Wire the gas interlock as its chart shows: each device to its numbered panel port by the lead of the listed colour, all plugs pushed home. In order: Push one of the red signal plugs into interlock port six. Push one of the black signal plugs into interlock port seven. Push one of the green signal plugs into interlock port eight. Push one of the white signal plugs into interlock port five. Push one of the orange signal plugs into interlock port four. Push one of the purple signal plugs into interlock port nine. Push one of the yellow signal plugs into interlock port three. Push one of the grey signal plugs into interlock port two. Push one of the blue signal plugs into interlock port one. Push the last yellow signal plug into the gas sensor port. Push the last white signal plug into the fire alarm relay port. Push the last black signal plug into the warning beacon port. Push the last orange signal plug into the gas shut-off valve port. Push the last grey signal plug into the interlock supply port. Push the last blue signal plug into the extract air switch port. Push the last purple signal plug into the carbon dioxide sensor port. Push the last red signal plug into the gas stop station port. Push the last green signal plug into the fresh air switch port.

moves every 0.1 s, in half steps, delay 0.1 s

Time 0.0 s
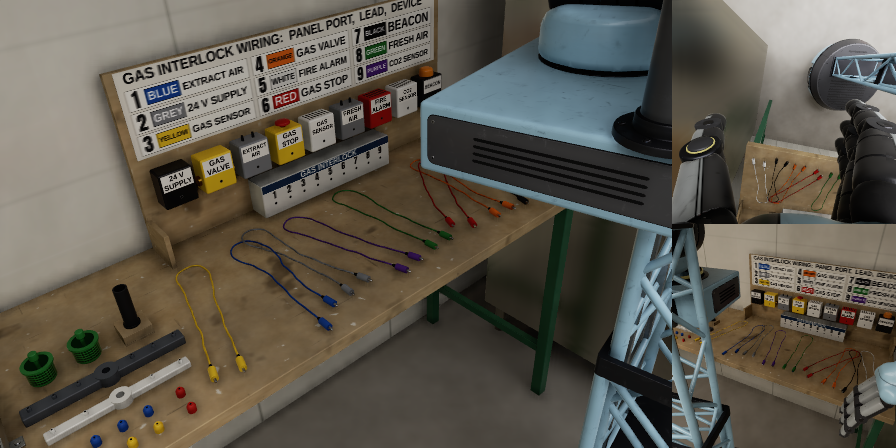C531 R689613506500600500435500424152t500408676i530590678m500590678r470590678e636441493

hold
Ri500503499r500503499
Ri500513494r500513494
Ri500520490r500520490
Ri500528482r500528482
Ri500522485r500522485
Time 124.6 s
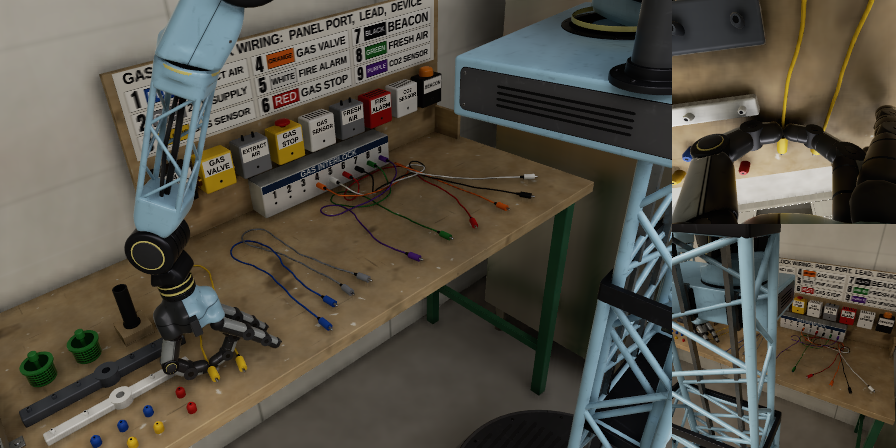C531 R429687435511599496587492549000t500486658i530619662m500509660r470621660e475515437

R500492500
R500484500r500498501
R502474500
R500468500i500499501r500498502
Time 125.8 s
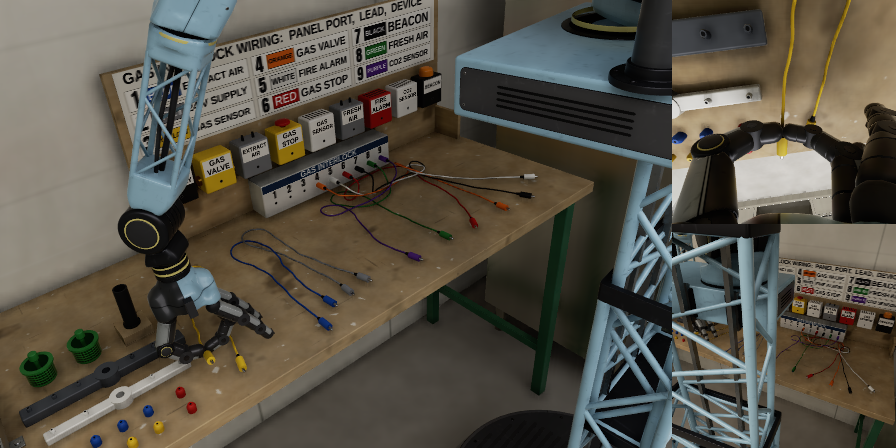C531 R429677436511599496587492549000t500487658i530607670m500508660r470608669e476506438

Ri500495502m500490494r500495503
Rt500507497i500496502m500489494r500494503
Rt500507496i500497502m500489493r500495503
Ri500497502m500488493
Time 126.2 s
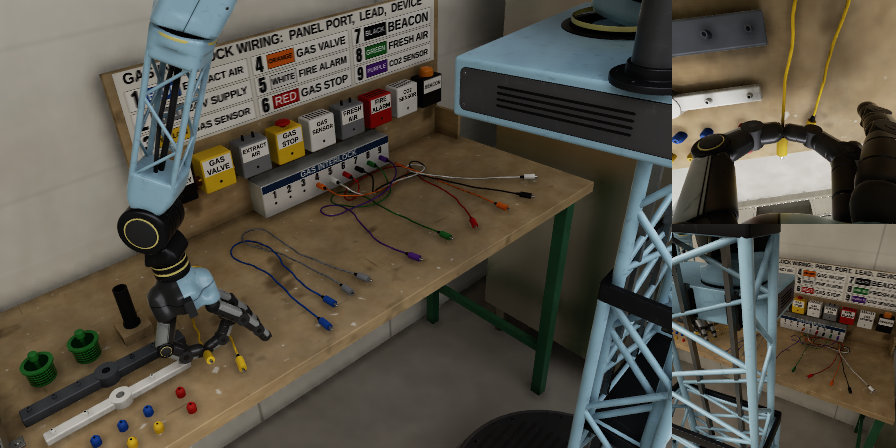C531 R429677435511599496587492549000t500487658i530602673m500508660r470603672e476506438

R500498500t500508495i500497502m500487492r500497502
Ri500497501m500486491r500497501
Rt500509495i500497501r500497501
Ri500507496m500485491r500507496
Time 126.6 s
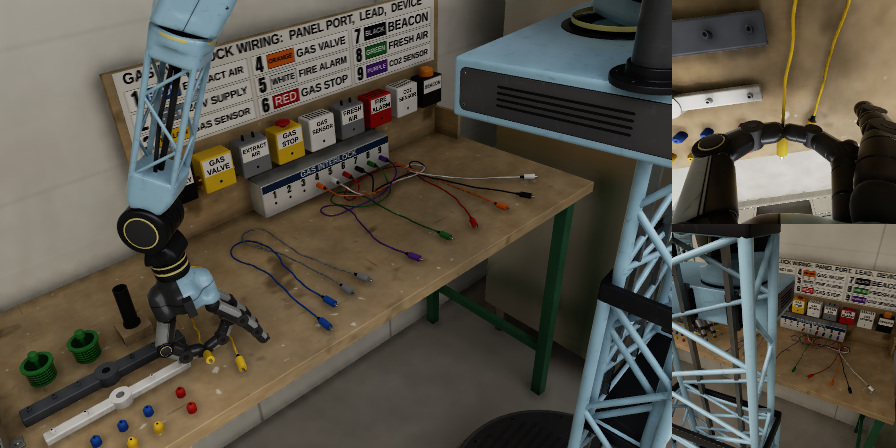C531 R429677435511599496587492549000t500487658i530599675m500508660r470599674e476505437

Ri500512493r500512493
Ri500512493r500512493
Ri500512492r500512492
Ri500512492r500512492
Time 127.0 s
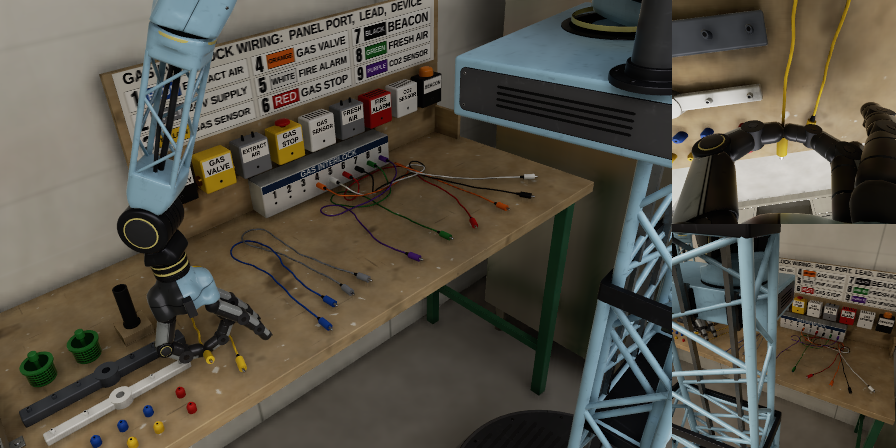C531 R429677435511599496587492549000t500487658i530607669m500508660r470607669e476505437

Ri500511492r500511492
Ri500509493r500509493
Ri500508493r500507494
hold
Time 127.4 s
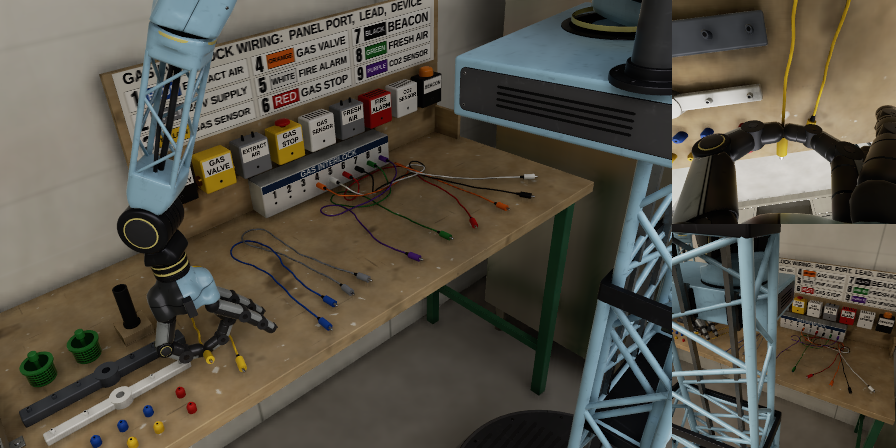C531 R429677435511599496587492549000t500487658i530620661m500508660r470620661e476505437

hold
R503490506498488502500
R508478513498472502500
R511464527500456502500
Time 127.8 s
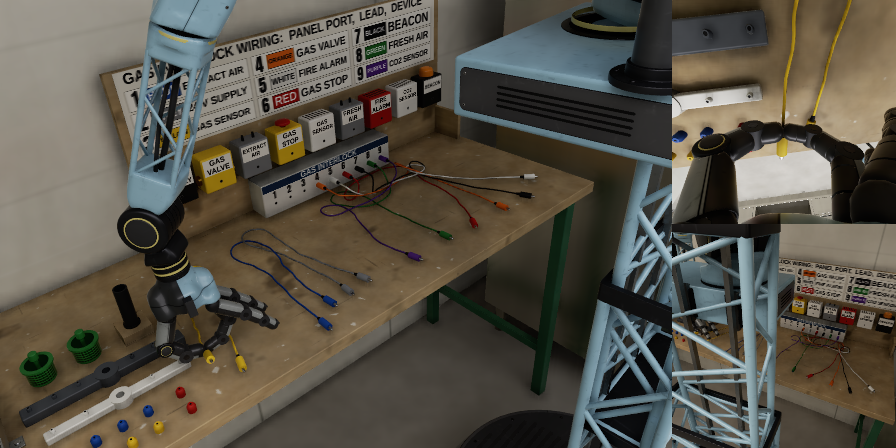C531 R429676436510599496584493554000t500487658i530625656m500508660r470624657e476503439

R519458538500444502500
R525456553498436502500
R535458568498430502500
R540462584498426502500
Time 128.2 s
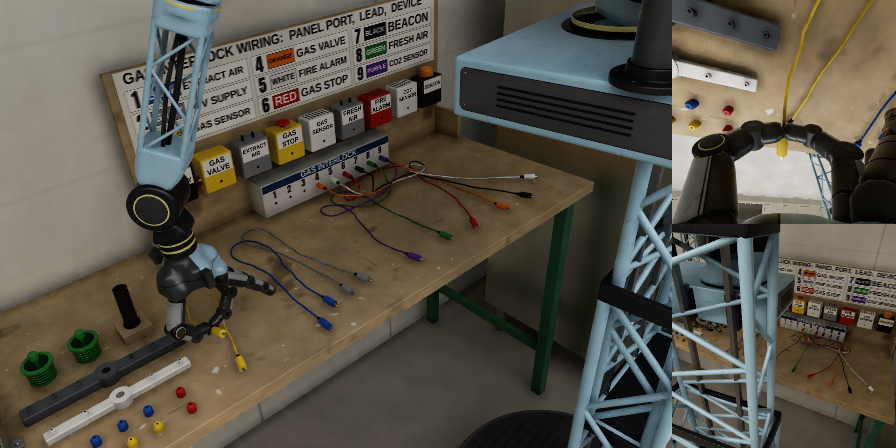C531 R433668443509600500559495580000t500487658i530625656m500508660r470624657e477495445

R548466593498426502500
R551472605498426502500e519456603
R554478612496426500500e524462612
R557482618496428500500e528470615
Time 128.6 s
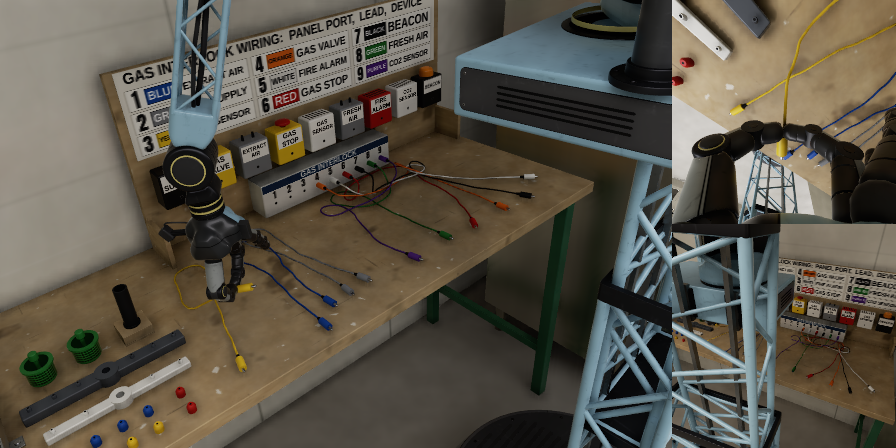C531 R442661463506600503508497600000t500487658i530625656m500508660r470624657e481484462

R561488619496430498500e533476619
R559492624496430498500e537484620
R559496624496432498500e543490624
R557500622496434498500e550496625
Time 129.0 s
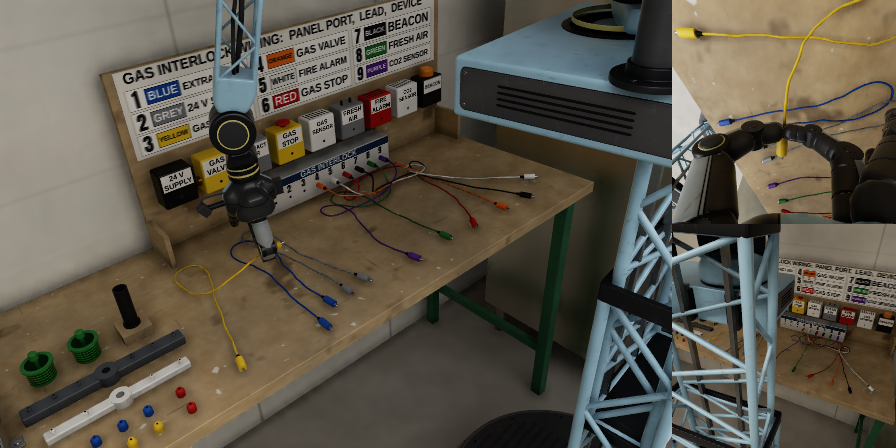C531 R454658488504600503456499590000t500487658i530626656m500508660r470624657e487479486

R553502616496436500500e555502622
R550506613498438498500e559510618
R548508609498440498500
R545512607498438498500
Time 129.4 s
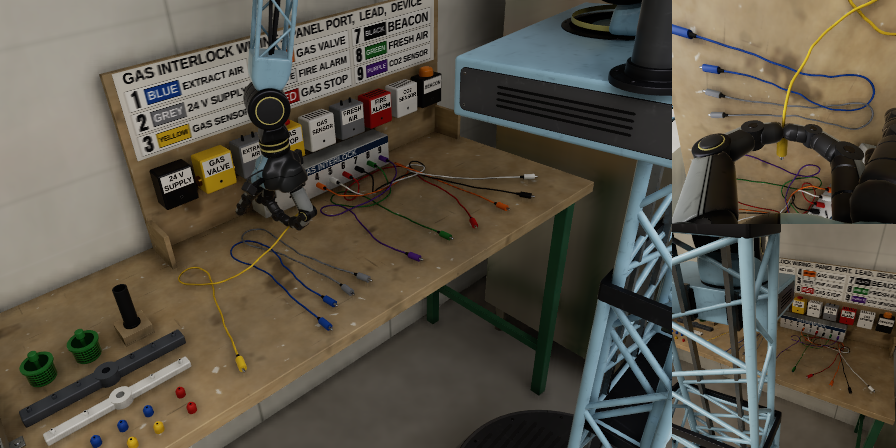C531 R465659513503600502419501559000t500487658i530626656m500508660r470624657e499479512

R545516607496438498500
R543518606498436498500
R539522608498434496500
R536526600498430496500e584548596
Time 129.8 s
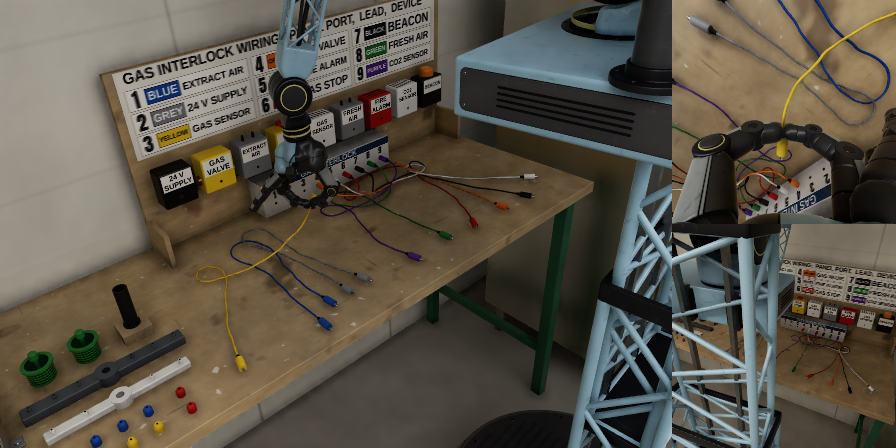C531 R474662535503600502401503516000t500487658i530626656m500508660r470624657e514484535

R530528597498430496500e579550583
R523530588500430498500e567552566
R513532575502432498500
R508534564502436498500
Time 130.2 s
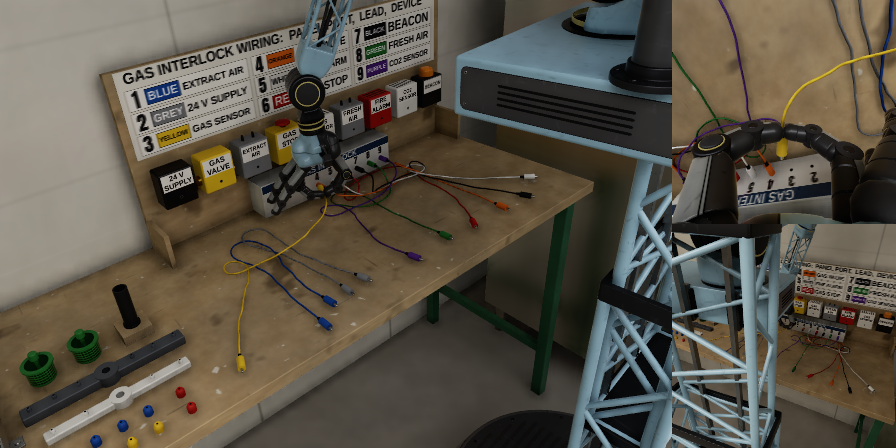C531 R481668556505600502407505464000t500487658i530626656m500508660r470624657e531495553

R498536553500456498500
R493536541500478500500
R489530529502492500500
R488520518
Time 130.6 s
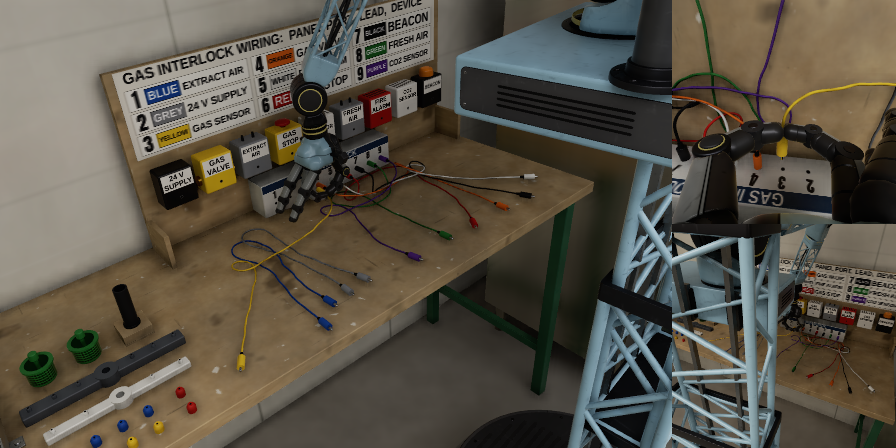C531 R481675568505600504424506436000t500487658i530626656m500508660r470624657e537506560

R489512509
R495510507
R497506506
R497502504
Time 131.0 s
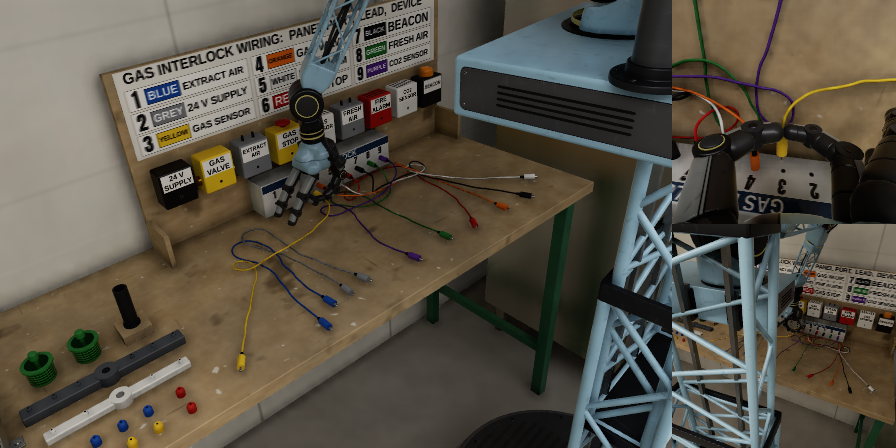C531 R479679571505600504424507435000t500487658i530626656m500508660r470624657e536511560

R498500502
hold
R500500500500498500500
R500500500
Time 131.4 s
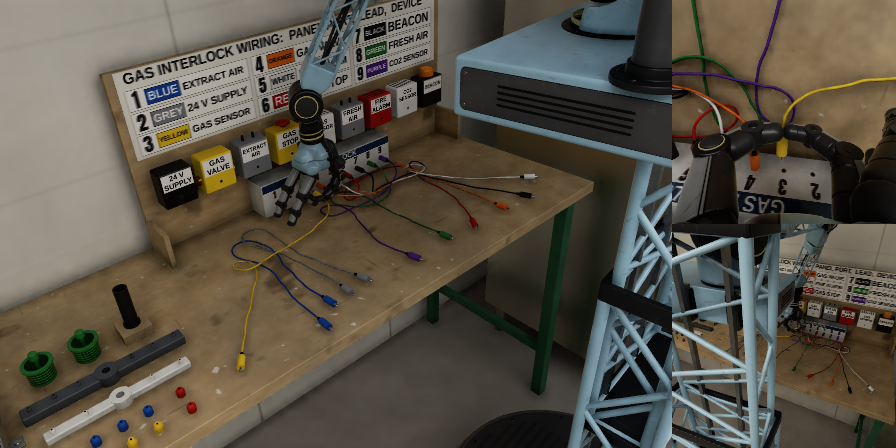C531 R479679571505600505424507435000t500487658i530626656m500508660r470624657e536511560

hold
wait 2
R495502505
R487502510
R482504514
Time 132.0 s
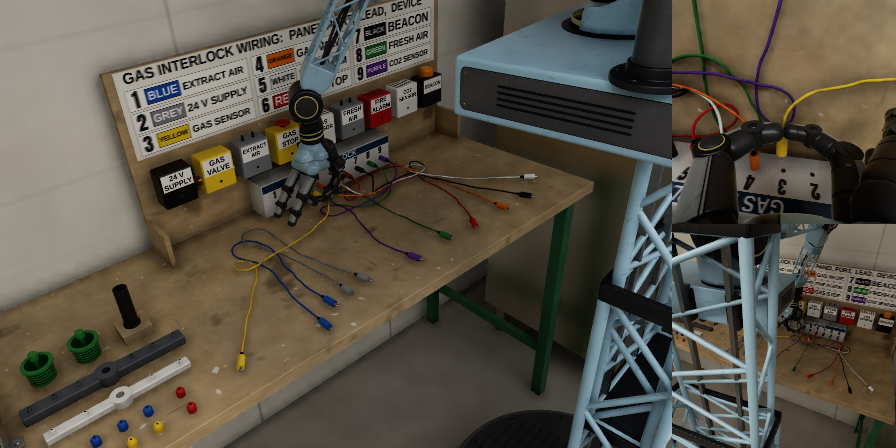C531 R478680572505600505425507434000t500487658i530626656m500508661r470624657e536513560

R478506519e505526505
R482506518e507522505
R486504518
R489504511
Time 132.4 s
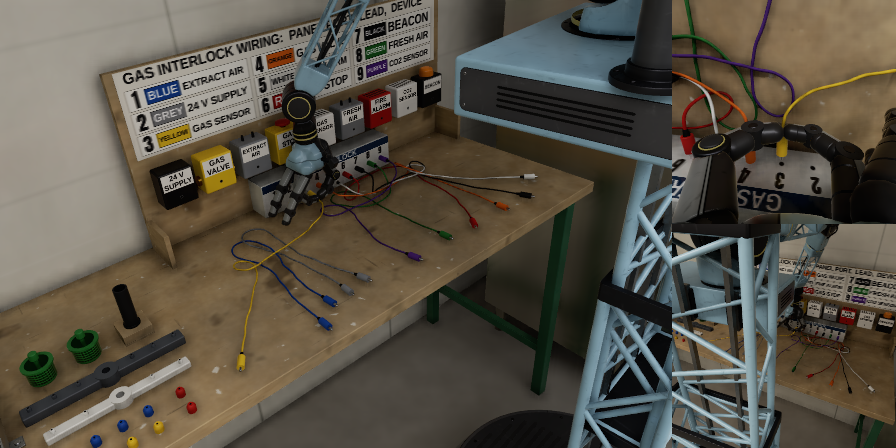C531 R474681575505600504425507434000t500487658i530626656m500508661r470624657e537516561

R493506505
R495506505
R495504507
hold
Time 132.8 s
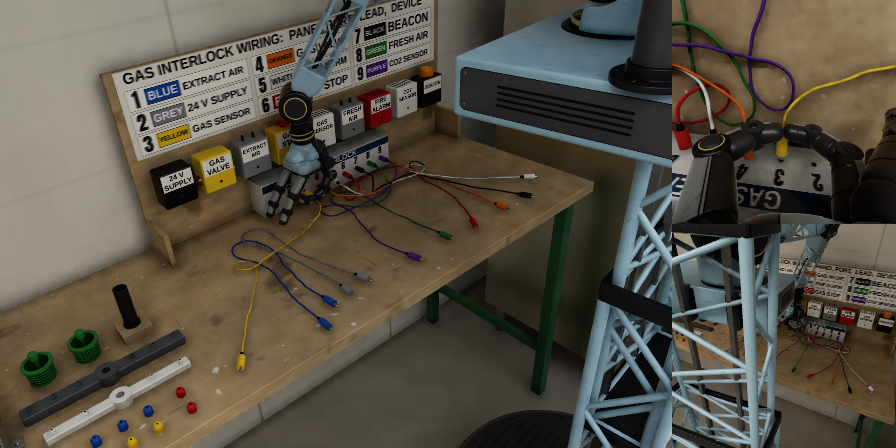C531 R473682577505600505425507434000t500487658i530626656m500508661r470624657e536519561

R498500504
hold
hold
R498494502
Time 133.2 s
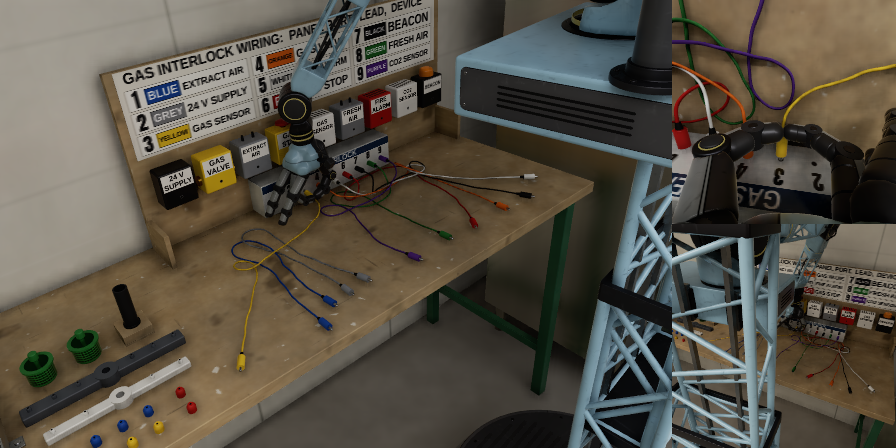C531 R472682577505600505425507434000t500487658i530626656m500508661r470624657e536519561

R496490502
R496486500
R496486500
R495488505
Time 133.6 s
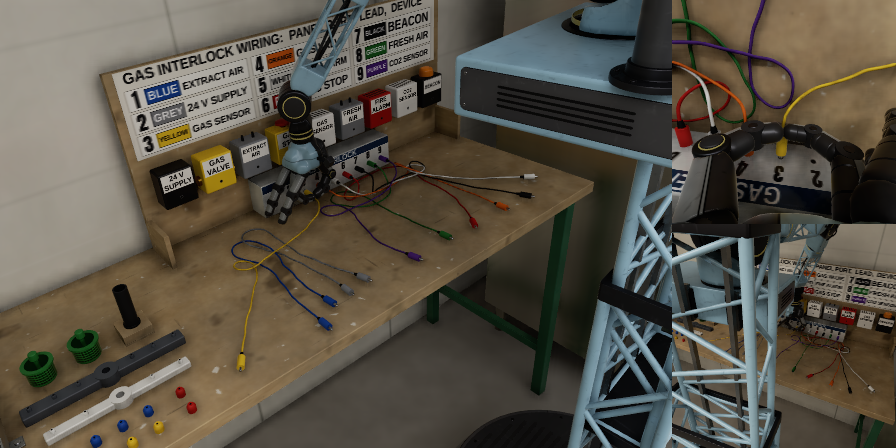C531 R472681577505600505425507434000t500487658i530626656m500508661r470624657e536518561

R493492507
R491494509r500501499
R490496513
R490494515
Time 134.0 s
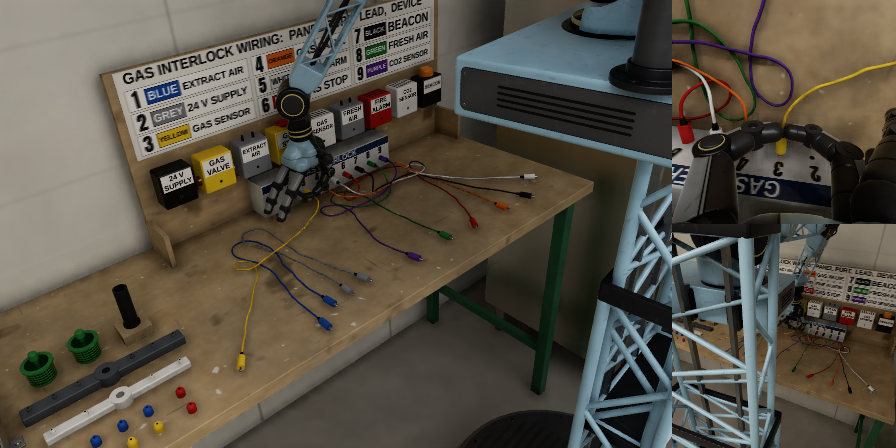C531 R471680577506600504425507434000t500487659i530626656m500508661r470624657e536518561

R488494516
Rr500498502
Rr500496504
hold
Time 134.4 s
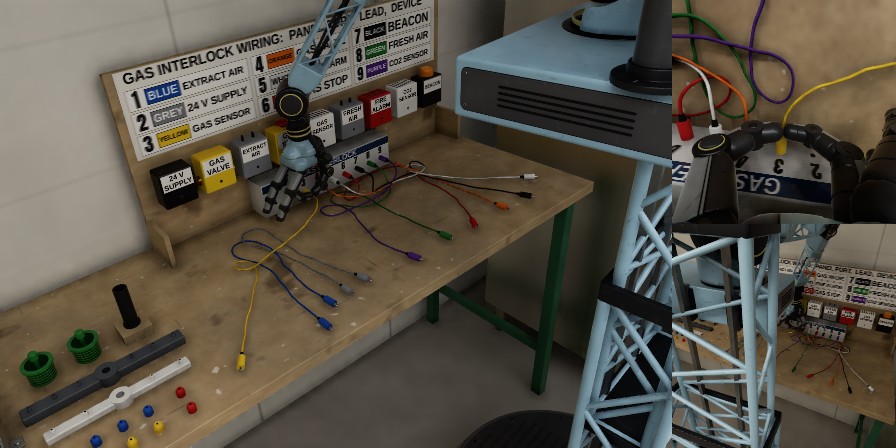C531 R471680578505600504425507434000t500487659i530626656m500508661r470625656e536518561

hold
hold
R498496504
R504498500
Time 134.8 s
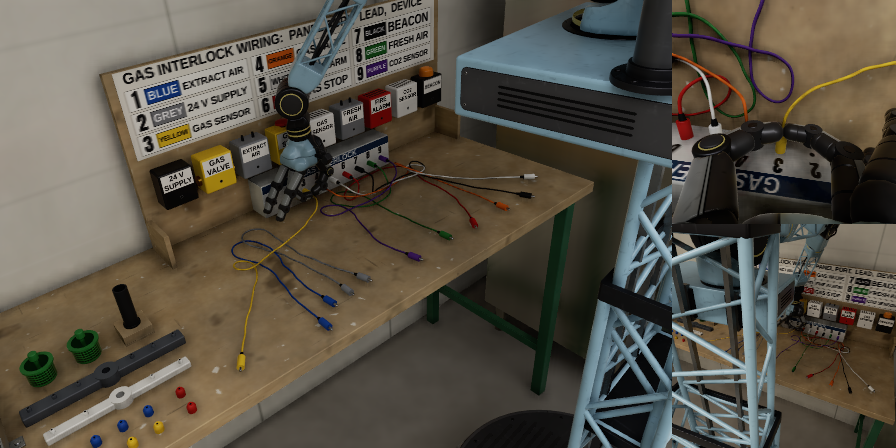C531 R471679578505600505425507434000t500487659i530626656m500508661r470622659e536518561

R504498498
Rr500508493
Rr500510491
Rr500510490
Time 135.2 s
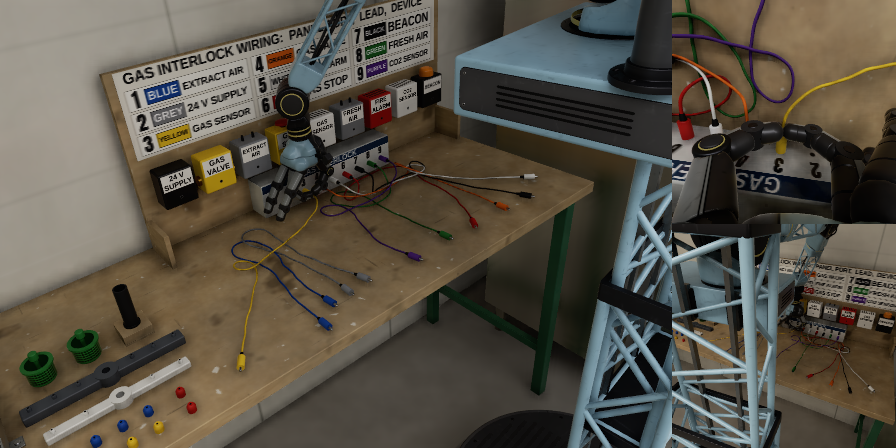C531 R471679578505600505425507434000t500487659i530626656m500508661r470623658e536517561

Rt500501499i500499501m500502499r500499501
R502498498t500497499m500506499r500495505
Rt500493499m500511499
Rt500492499r500495505
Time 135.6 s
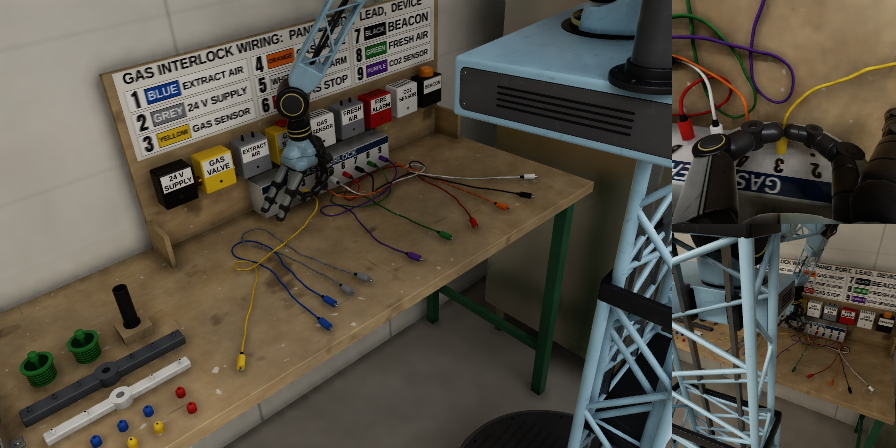C531 R471679578505600505425507434000t500487658i530625656m500510660r470629653e536517561

Rt500495500m500505500
Rt500498500m500500501r500499501
Rm500499500r500502498
Rm500499500r500500499
hold
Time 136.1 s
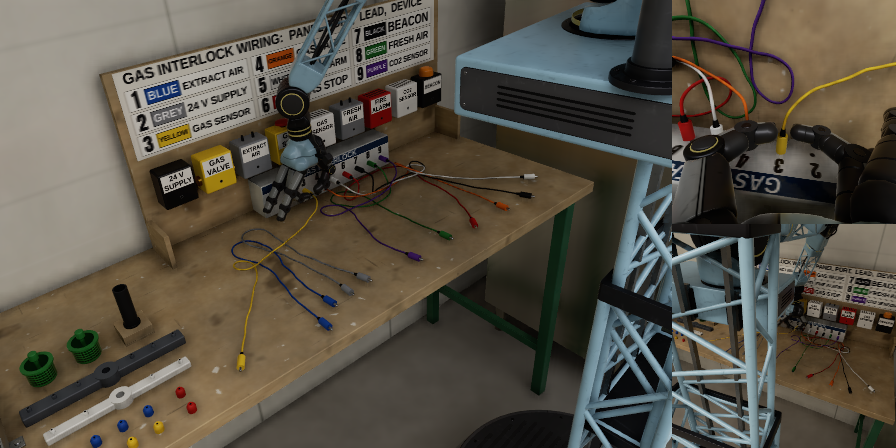C531 R471679578505600505425507434014t500480657i530625657m500518660r470625657e536517561

Rr500501499
R502496498r500499501
R507482489t500501500r500501499
R513466478500502500500r500505496
